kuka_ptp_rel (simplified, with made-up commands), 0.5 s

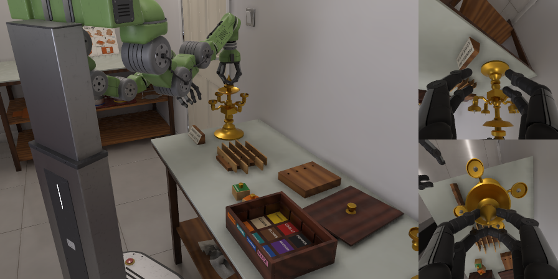R joints -10 48 50 13 56 -143 107, 662 -98 1050, 0 0 -100, 75 -66 0, 22, tips 18 -19 146, 18 20 146, -18 5 141, -18 -5 141. L joints 3 20 35 59 86 -135 -113, 614 89 937, 8 -55 -83, 99 13 1, 58, tips 18 37 147, 18 -37 147, -18 -37 147, -18 37 147. Torso joints 699. Base. Camera -650 -1003 1495, 71 56 -42, 61 -79 -2

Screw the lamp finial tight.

R: PTP_REL {A1 -0.32, A2 -0.20, A3 1.23, A4 -1.52, A5 -0.64, A6 0.63, A7 9.59}
R: GRIP(7.4)
R: SET_index({index_x -1.0, index_y -0.6, index_z -0.8})
L: PTP_REL {A1 0.01, A2 0.03, A3 0.10, A4 -0.06, A5 0.11, A6 -0.12, A7 0.13}
L: GRIP(58.2)
SET_torso({t1 -0.9})
